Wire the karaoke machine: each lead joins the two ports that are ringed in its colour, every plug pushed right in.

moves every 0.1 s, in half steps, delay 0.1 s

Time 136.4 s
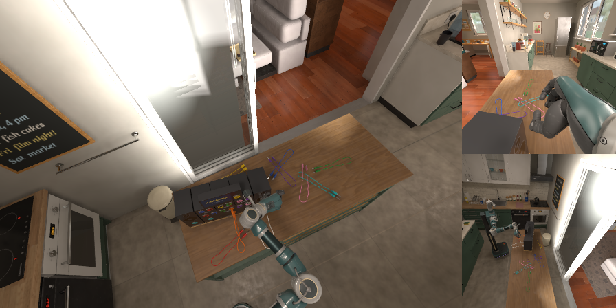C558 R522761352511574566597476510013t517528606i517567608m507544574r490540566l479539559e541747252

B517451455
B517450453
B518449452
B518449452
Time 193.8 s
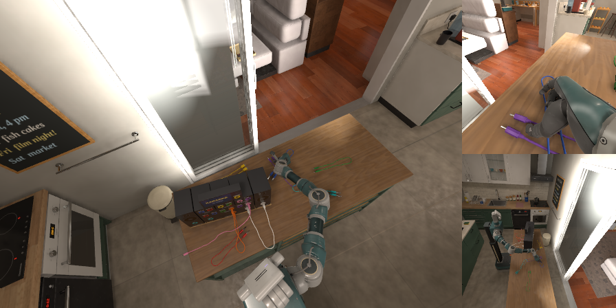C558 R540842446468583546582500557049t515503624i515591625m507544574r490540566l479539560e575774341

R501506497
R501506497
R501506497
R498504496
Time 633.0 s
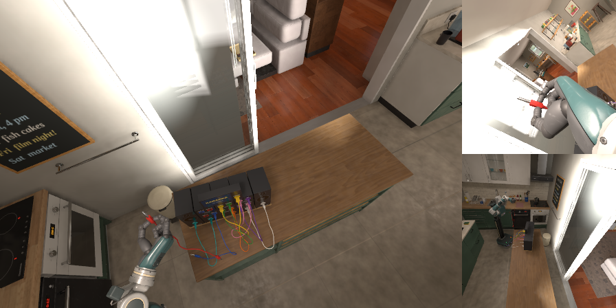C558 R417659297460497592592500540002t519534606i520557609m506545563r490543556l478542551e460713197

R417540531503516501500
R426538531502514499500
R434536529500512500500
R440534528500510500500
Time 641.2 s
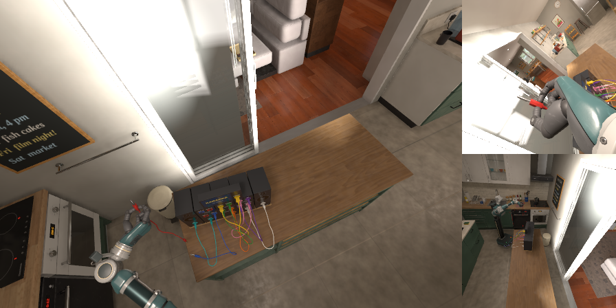C558 R386689316475502597597500525002t520534606i520557608m506545563r490543556l478542551e436712217

R491602513482500496500
R497598504479500495500
R509588482477500494500
R520580461475500495500
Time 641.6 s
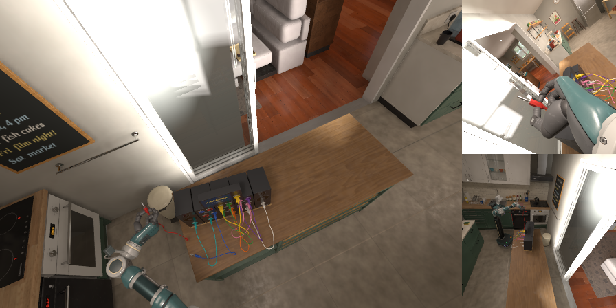C558 R385711318475516596597501525002t520534606i520557608m506545563r490543556l478542551e438718220

R533570441474500493500t500508496i500492495
R541566430471500492500t501510496i501490495e555504468
R544564427469500491500t501511495i502489494
R545566433469500491500t501513494i503488493
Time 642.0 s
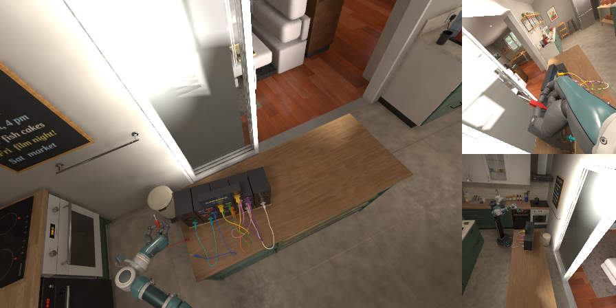C558 R393726306476534591597501525002t520534606i519557608m506545563r490543556l478542551e448720216

R544574449470502488500t501514493i502486491
R545582464470504486500t501515492i500485490
R544590480471504483500t502515492
R546596493472504480500t502513493i502487492
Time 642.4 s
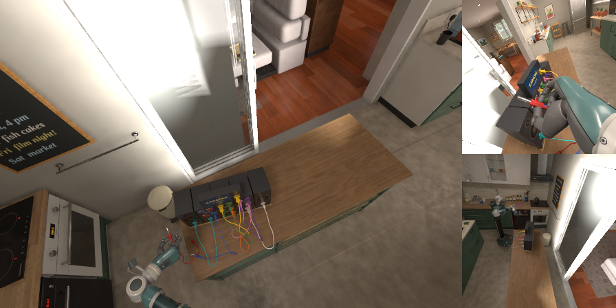C558 R403743296482554582597497524001t519535606i518557608m506545563r490543556l478542551e457723211

R547598499472504480500t502508496i502491495
R545600500472504480500t501506497i501493496
R545598500472504480500e507522505
R544598503474504479500
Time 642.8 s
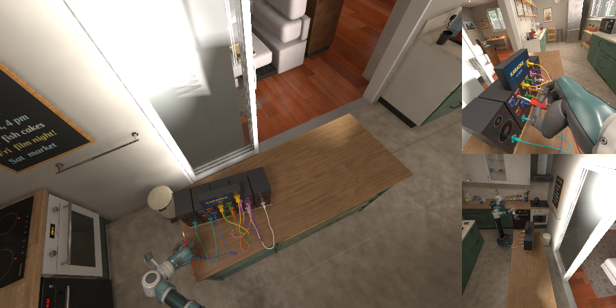C558 R414764295492571570597488523002t519534606i518557608m506545563r490543556l478542551e461729211

R539596512476504483500t501508497i502492496
R533598521476504483500t500507497
R527596536478504484500
R519594546482504487500
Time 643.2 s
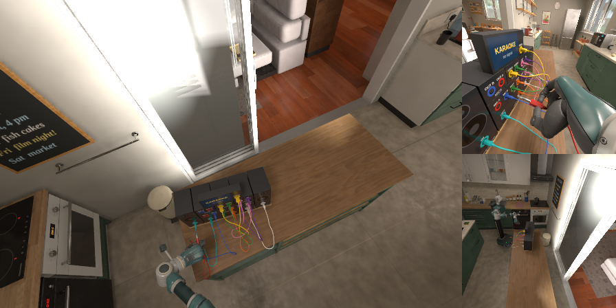C558 R423785298504583556595480523002t519534606i519557609m506545563r490543556l478542551e461734215

R513592556485504488500t501508497
R510590560485502488500t501509496i501490494
R506580560486502489500t501511495i501489493
R505566558489502492500t501512494i502488492
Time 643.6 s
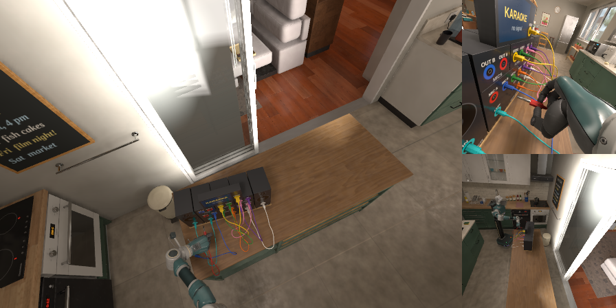C558 R426805310512588546594475524002t519534606i519557608m506545563r490543556l478542551e453743224

R499544552493502495500t501514493i503487492
R495524543t501515492i503486491
R491508531499500498500
R493502517t501510495i502489494
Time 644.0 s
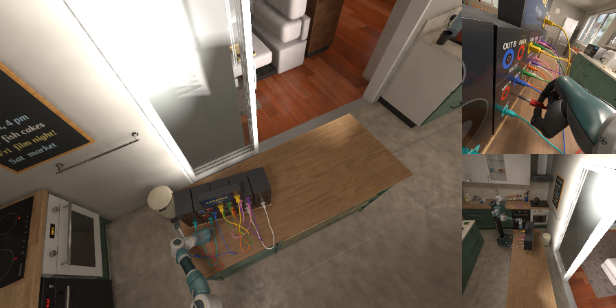C558 R426813320516590541593473524001t519535606i519557608m506545563r490543556l478542551e443750231

R495498507t501506498i501493497
hold
hold
Rt500507497
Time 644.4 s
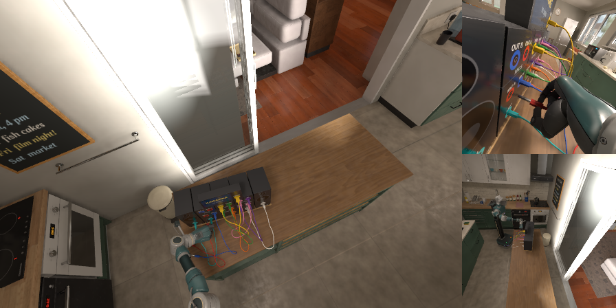C558 R426814322516590541593473524002t519534606i518557609m506545563r490543556l478542551e441751232

hold
hold
hold
R499496498
hold
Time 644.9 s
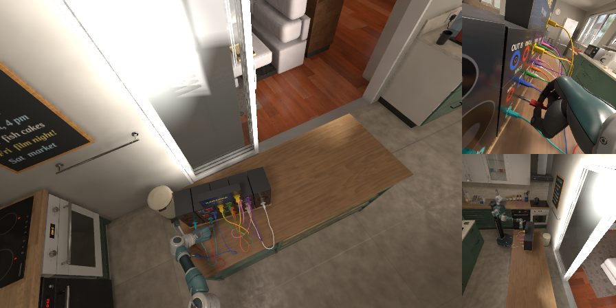C558 R426814322516590541593473524002t519534606i518557609m506545563r490543556l478542551e441751232

hold
R497498499
hold
R497500499
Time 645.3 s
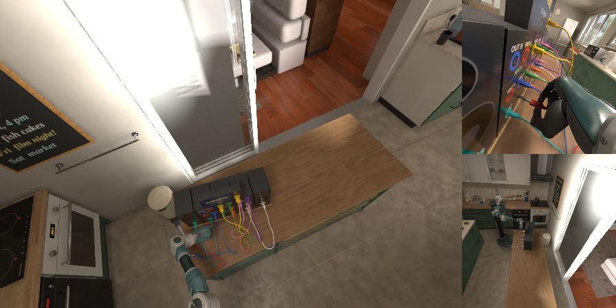C558 R426813322516590541593473524002t519534606i518557609m506545563r490543556l478542551e441751232

R496500502500498500500
R496500504
R495500507499498498500
R494500505499498498500
R494500505
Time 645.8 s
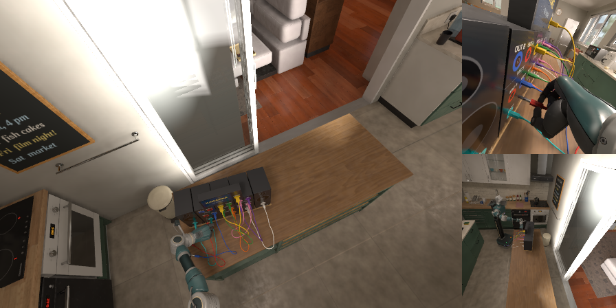C558 R426814324516590541593473525002t519534606i518557609m506545563r490543556l478542551e440751233

R496500504500498500500
R498500505
R498498505
R496498504
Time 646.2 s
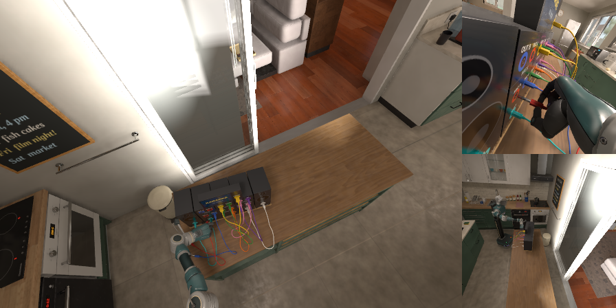C558 R425814325515590541592472526002t519534606i518557609m506545563r490543556l478542551e439752233

R496498504
R496498504
R496498504
R496498504503500501500
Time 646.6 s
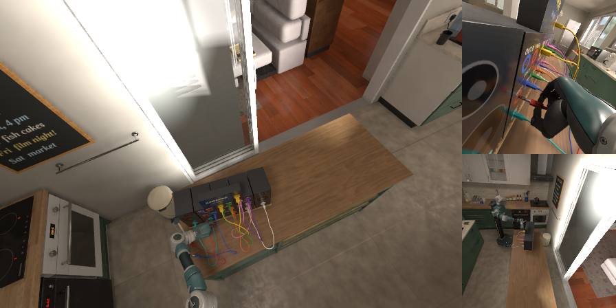C558 R425814327515590541592472526002t519534606i518557609m506545563r490543556l478542551e438752234

R496498504504500500500
R496498504504500500500
R496498504504500500500
R496498506t500507497i502492495
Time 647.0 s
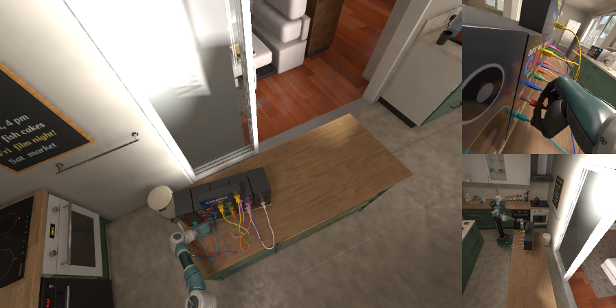C558 R424814328515589543593472526002t519534606i518557609m506545563r490543556l478542551e437753234

R496498506504500500500
R496498504505500502500
R496498504t500508496i501491495
Rt501510496i502489494
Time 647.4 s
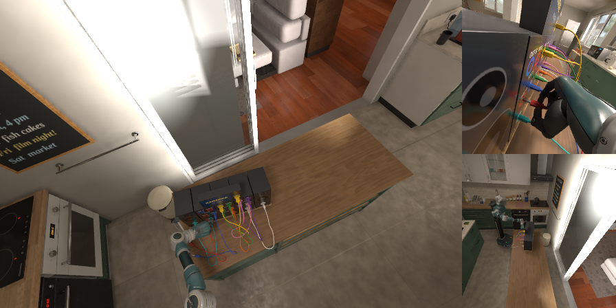C558 R424814329515588545593472525002t518534606i519557608m506545563r490543556l478542551e436753234

R496498497t501512494i502487492
R498498496497500499500t502512494
R496498497
hold
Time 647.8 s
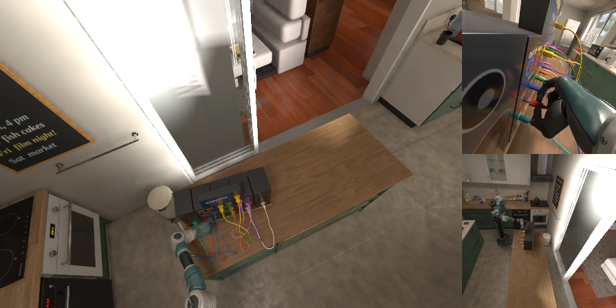C558 R424814329514588545593472524002t519534606i523557608m506545563r490543556l478542551e436753234

hold
R495498498
R495498498502498499500t501517490i499483488l500499500
R493500499505498502500t502524484i501477482
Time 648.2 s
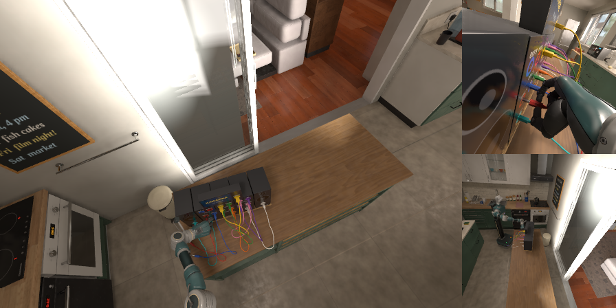C558 R424814329515588545593472524002t519534606i523557608m506545563r490543556l478542551e436753235

R495500498511498504500
R496500497513498503500t503524485i504477483
R497500499510500502500t503521488i505480486l501501500
R495498503t502517491i503483489m500501499r500501499l500501499
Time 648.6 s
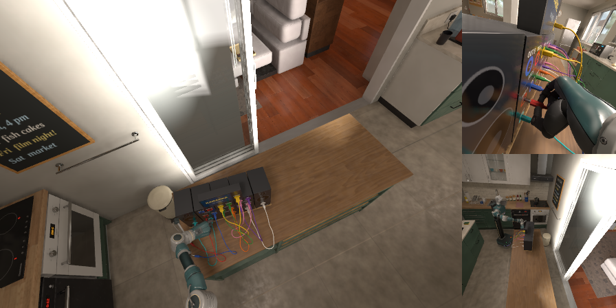C558 R423814330513586550593472524001t519535605i519557608m506545563r490543556l478541551e438754234

R494498505503502501500t502513494i503487493m500501498r500501498
R493498508i503486492m500501499r500500499
R494500510t502516492i503484490
R494500510502502499500t503519489i504482487m500500501r500500501l501500501
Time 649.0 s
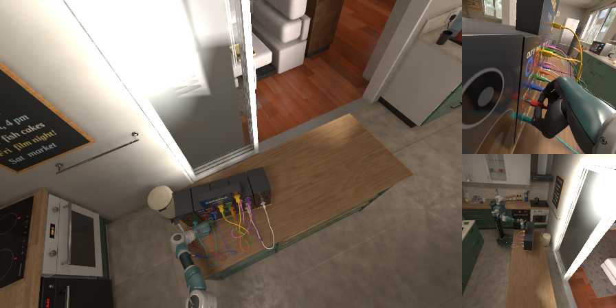C558 R423814331513585552594473522002t518535606i518557608m506546561r490544555l477542550e437754234

R494498510t504521488i505480486
R492498511500502500500t504523486i505478484m500499501
R491498513t505524485i506477483
R491498513500502500500
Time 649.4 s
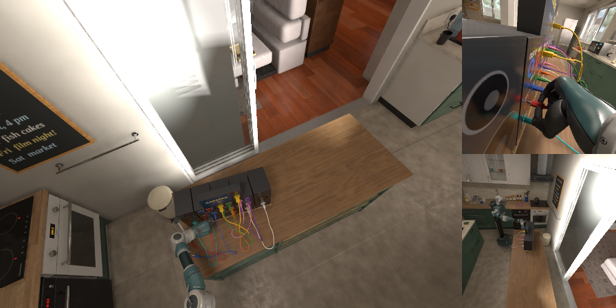C558 R423814332513584552594472520001t517535605i518557608m506545562r490544556l478542551e435755235

R492500515
R493498513
R492498511
R492500506500500500500
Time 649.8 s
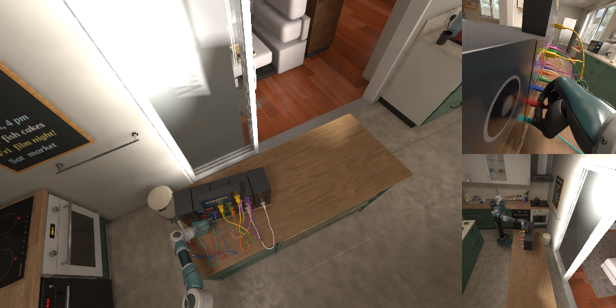C558 R422814334514584552594473519001t517535605i518557608m506545562r490544556l478542551e432756236

R494500505
hold
hold
R494500501t503515492i503485491
R496500497t501503499i501497499
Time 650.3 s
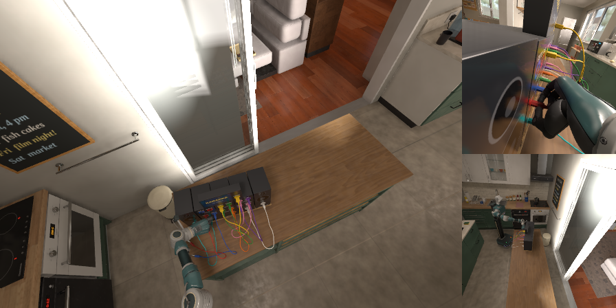C558 R422814334514584552594473519001t517535605i518557608m506545562r490544556l478542551e432756236

Rt500499500i500501500
Rt500498500
R494496496t500497500i500500499
R496488491t500497500i500501499
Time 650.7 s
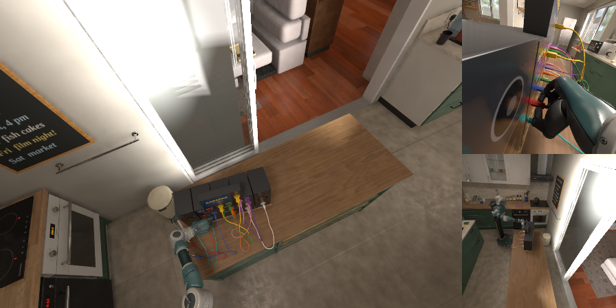C558 R422814334514584552594473519004t517533605i518560608m506545562r490544556l478542551e433756236

R495476478t500493501i499507499m500499503r500498502l500498502
R497466463i499509499m500499506r500499503l500499502
R500464446i499506500m500500507r500498506l501498505
R503464440m500500506r500499503l501499503
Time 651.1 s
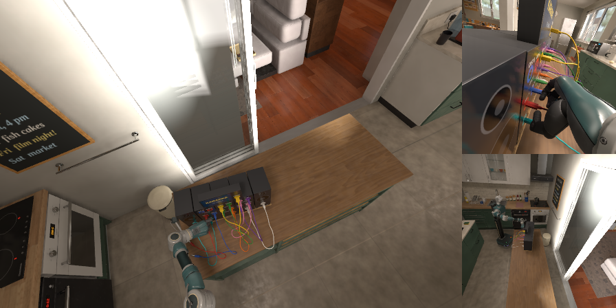C558 R422809330514584552594473519014t517527606i517568608m506544567r490542558l478541553e436752235

R505472448500502500500i500499500m500500505r500497504l501498504
R502480463m500499504r500498504l501498503
R499490480
Rl500500502
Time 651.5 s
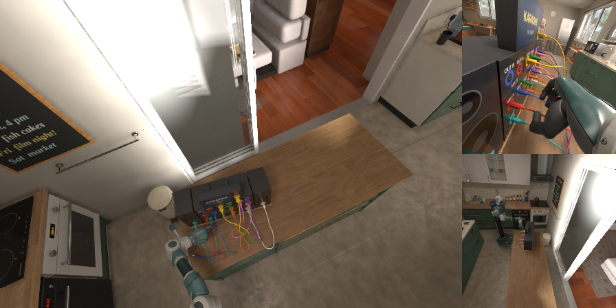C558 R423804320514584552594473519014t517526606i517568608m506543573r490539564l479538558e443747230

Rr500501501
Rr500501501
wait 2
R495498489500494500500
R490496480499486503500
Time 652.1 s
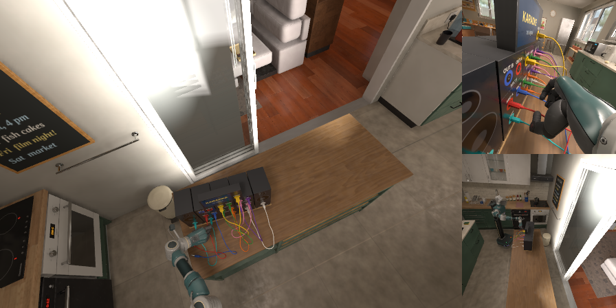C558 R423804320514584552594473519014t517526606i517567608m506543574r490540566l479539559e444747230

R485492465497476508500
R478490453496468511500
R475490446496464511500
R473494446496462511500
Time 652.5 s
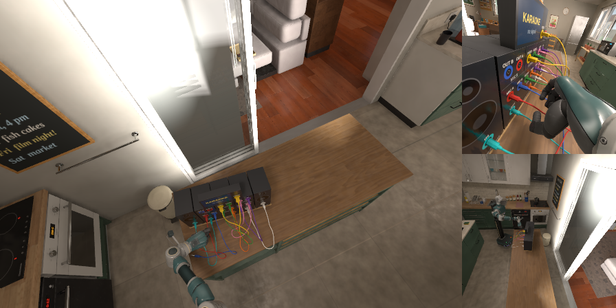C558 R420803314502585552592477533014t517526606i517567608m506543574r490540566l479539559e452744225

R476508452495460512500
R478522457495460512500
R484536463496462513500
R483546466496462513500
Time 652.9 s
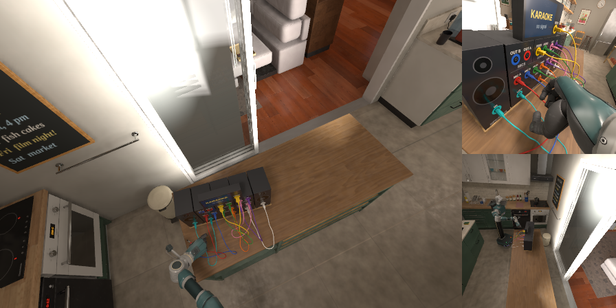C558 R415805304482586547581485557014t517526606i517567608m506543574r490540566l479539559e464744215

R484550468495462512500
R484552468495462512500
R485550470496462511500e530522467
R486548471496464511500
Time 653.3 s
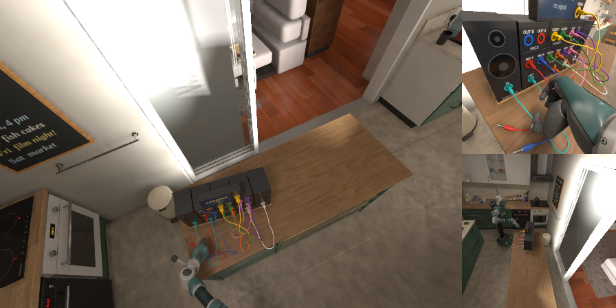C558 R411814297463585537563494577014t517526606i517567608m506543574r490540566l479539559e472750208

R488536477497472508500
R492524484498482505500
hold
R498502496
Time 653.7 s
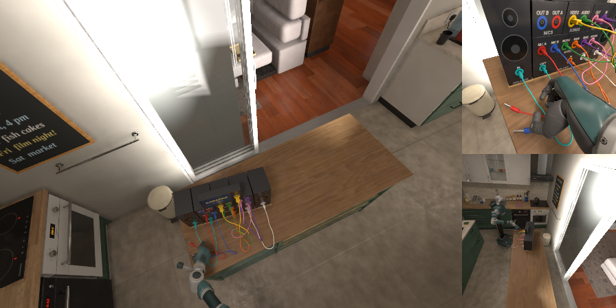C558 R408822292451583526547499589014t517526606i517567608m506543574r490540566l479539559e476753203

R499500498500500500500
hold
R497500499
R493504499
R486510503500502500500
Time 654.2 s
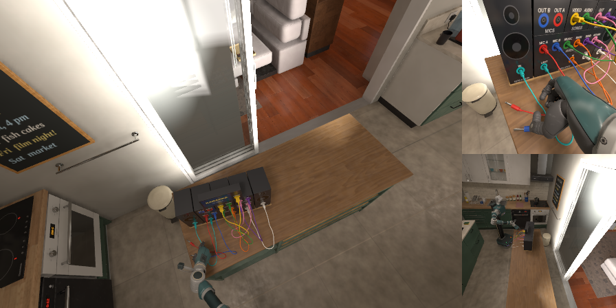C558 R408823292451583526546500589014t517526606i517567608m506543574r490540566l479539559e476754203

R479520508500506500500
R475532513500508500500
R474542515500510500500
R477548516500510500500
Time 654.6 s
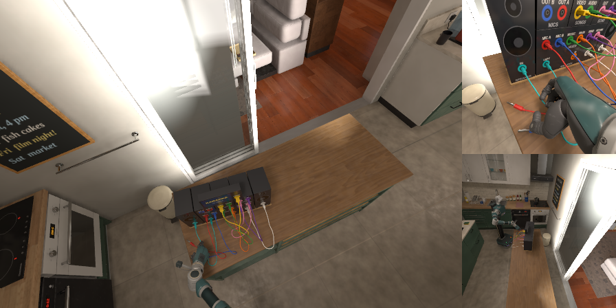C558 R404828294452583527549500587014t517526606i517567608m506543574r490540566l479539559e474757207

R479546515500510500500
R482540513501508502500
R485530510501506502500
R489518505500504500500e487512513
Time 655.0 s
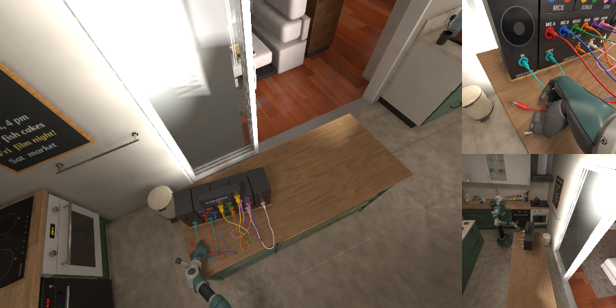C558 R401837297453583530555501584014t517526606i517567608m506543574r490540566l479539559e469763213

R495506503e491502509
R497502499e496498504
hold
hold
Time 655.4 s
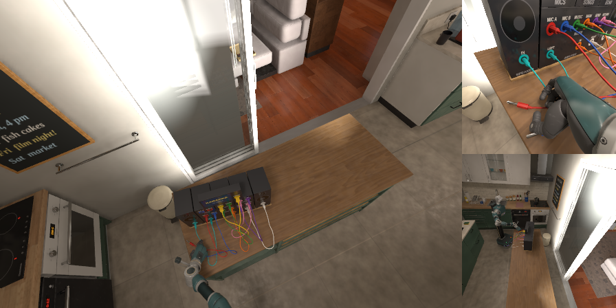C558 R400839298453583531556501583014t517526606i517567608m506543574r490540566l479539559e467765215

hold
R487504506500498500500
R476512514502494499500
R464522522502490499500
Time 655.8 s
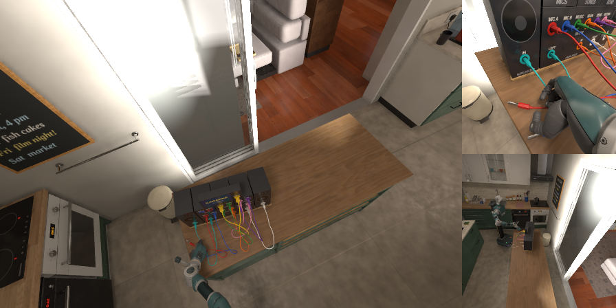C558 R398840299453583530555501584014t517526606i517567608m506543574r490540566l479539559e466765216

R462528523502488499500
R472524516500492500500
R486516507
R496506500
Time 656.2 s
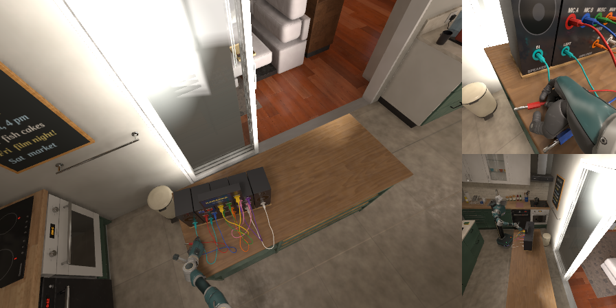C558 R392845303451583528549500587014t517526606i517567608m506543574r490540566l479539559e461768220

hold
R499500498
hold
hold
